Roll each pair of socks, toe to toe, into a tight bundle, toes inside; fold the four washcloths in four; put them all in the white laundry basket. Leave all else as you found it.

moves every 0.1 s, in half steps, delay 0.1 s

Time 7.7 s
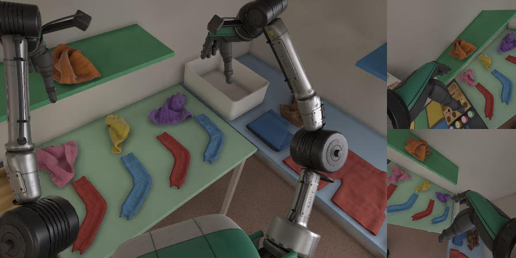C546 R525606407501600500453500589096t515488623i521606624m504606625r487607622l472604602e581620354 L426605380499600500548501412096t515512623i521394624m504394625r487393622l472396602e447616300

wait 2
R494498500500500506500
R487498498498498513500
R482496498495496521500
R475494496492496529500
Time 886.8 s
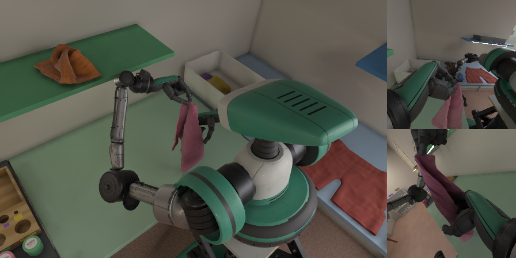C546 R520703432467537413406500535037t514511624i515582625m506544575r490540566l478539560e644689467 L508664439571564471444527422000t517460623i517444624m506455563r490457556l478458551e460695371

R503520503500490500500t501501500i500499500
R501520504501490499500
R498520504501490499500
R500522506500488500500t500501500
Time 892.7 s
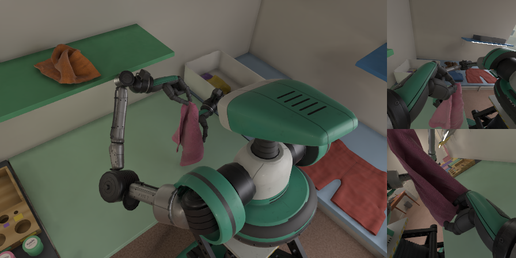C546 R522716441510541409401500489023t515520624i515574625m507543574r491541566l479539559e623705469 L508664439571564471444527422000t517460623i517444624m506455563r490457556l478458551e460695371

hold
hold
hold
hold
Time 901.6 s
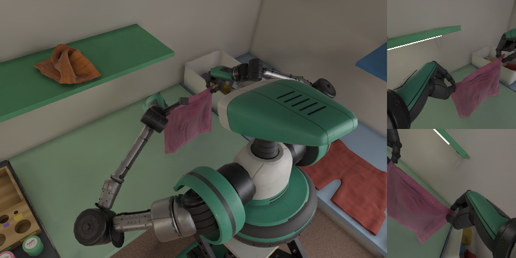C546 R534681480478596517424472559000t516539623i517553624m507545563r490543556l478542551e641673473 L491682444532583545545528415000t515458623i517443625m506455563r490457556l478458551e451693337

hold
hold
hold
hold
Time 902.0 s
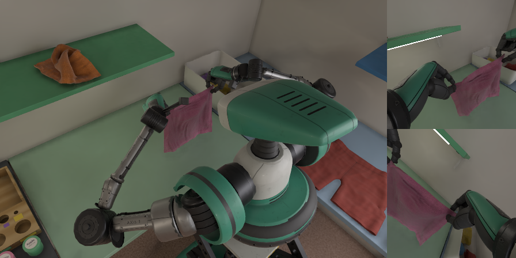C546 R534681480478596517424472559000t516539623i517553624m507545563r490543556l478542551e641673473 L491682444532583545545528415000t515458623i517443625m506455563r490457556l478458551e451693337

hold
hold
hold
hold
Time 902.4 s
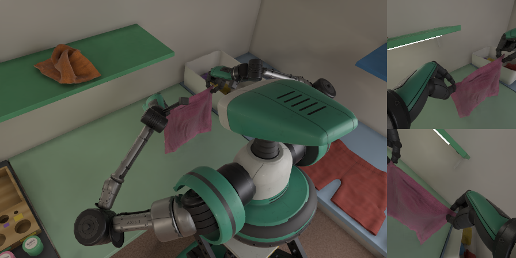C546 R534681480478596517424472559000t516539623i517553624m507545563r490543556l478542551e641673473 L491682444532583545545528415000t515458623i517443625m506455563r490457556l478458551e451693337

hold
hold
hold
hold
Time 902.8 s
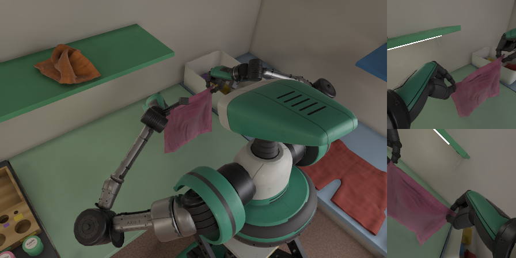C546 R534681480478596517424472559000t516539623i517553624m507545563r490543556l478542551e641673473 L491682444532583545545528415000t515458623i517443625m506455563r490457556l478458551e451693337

hold
hold
hold
hold
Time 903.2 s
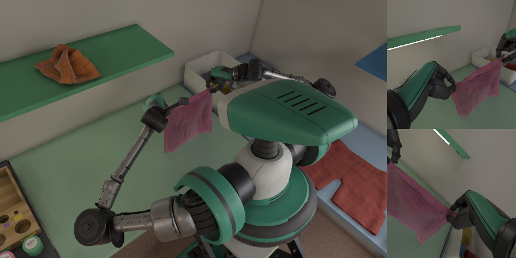C546 R534681480478596517424472559000t516539623i517553624m507545563r490543556l478542551e641673473 L491682444532583545545528415000t515458623i517443625m506455563r490457556l478458551e451693337

hold
hold
hold
hold
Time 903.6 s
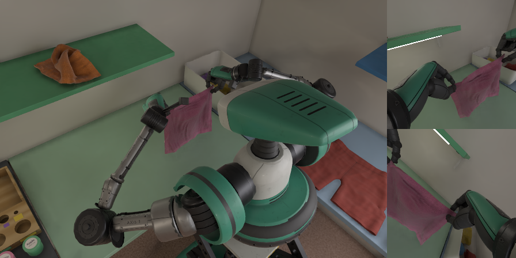C546 R534681480478596517424472559000t516539623i517553624m507545563r490543556l478542551e641673473 L491682444532583545545528415000t515458623i517443625m506455563r490457556l478458551e451693337

hold
hold
hold
hold
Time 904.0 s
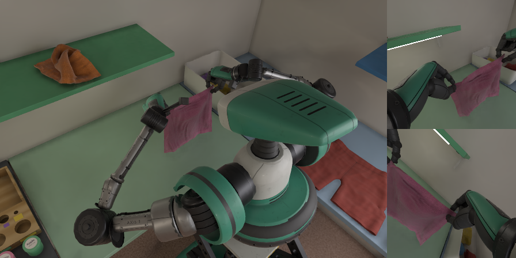C546 R534681480478596517424472559000t516539623i517553624m507545563r490543556l478542551e641673473 L491682444532583545545528415000t515458623i517443625m506455563r490457556l478458551e451693337

hold
hold
hold
R494510508499500499500 L491510508499500499500
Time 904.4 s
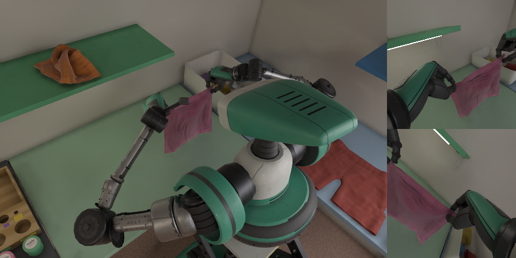C546 R534681480478596517424472559000t516539623i517553624m507545563r490543556l478542551e641673473 L491682444532583545545528415000t515458623i517443625m506455563r490457556l478458551e451693337

R488522519497500497500 L484522515494500497500
R484528523496500496500 L480526519494500497500
R484526526496500496500 L479524522496500498500
R482520525 L478522523496500498500
